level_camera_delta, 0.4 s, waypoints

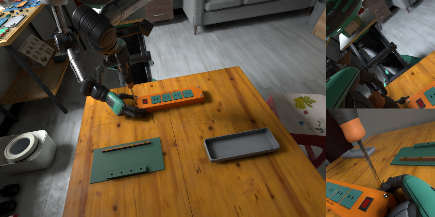R -159 533 477, 78 55 30, 36 0 -93, 68, tips 16 6 124, 23 91 125, 7 89 125, -9 40 59, -21 39 54. L -157 327 448, -3 100 4, 15 4 -99, 24, tips 15 -27 124, 23 -66 125, 6 -67 126, -10 -43 56, -21 -38 53. Base. Camera 1237, -8 77 64, 99 10 0

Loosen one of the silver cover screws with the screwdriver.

R500500500500499500485t501529496i499483500m500484498r499501498l500501498 L501508500501503501485t502473491i498512496m499515494r500500499l501500500 B500500500
